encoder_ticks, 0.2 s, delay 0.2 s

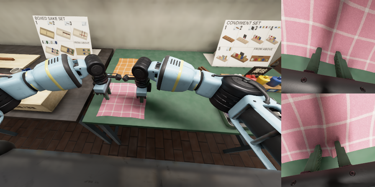R joints 109 8 -87 81 78 -90 -17, 516 19 13, 0 0 -100, 100 0 0, 31. L joints 107 43 -84 100 80 -89 -34, 522 219 13, 0 1 -100, -100 0 0, 30. Torso joints 364. Base. Head 4 52. Camera 204 5 458, 61 4 -79, 7 -100 0
3283,2134,1059,2970,2938,1027,1859,31,3263,2538,1088,3184,2956,1041,1663,30,364,0,0,2048,2093,2640

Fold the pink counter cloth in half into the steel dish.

3282,2133,1058,2968,2935,1029,1858,25,3261,2539,1087,3185,2955,1042,1664,26,363,0,0,2048,2093,2640
